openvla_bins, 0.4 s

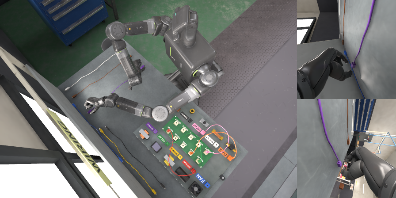R -49 -241 1291, 58 -31 76, -69 -68 25, 16, tips 15 25 124, 15 69 125, 6 43 74, -10 40 66, -21 39 59. L -394 73 1184, -57 72 41, 69 68 -25, 16, tips 15 -25 124, 15 -69 125, 6 -43 74, -10 -40 66, -22 -39 60. Base. Camera 1169, -1 -33 -94

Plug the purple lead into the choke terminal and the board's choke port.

128 129 134 128 128 128 34 128 131 128 128 125 128 128 128 128 128 128 128 128 128 128 129 129 133 128 128 128 32 128 124 128 128 132 128 128 128 128 128 128 128 128 128 128 128 128 128
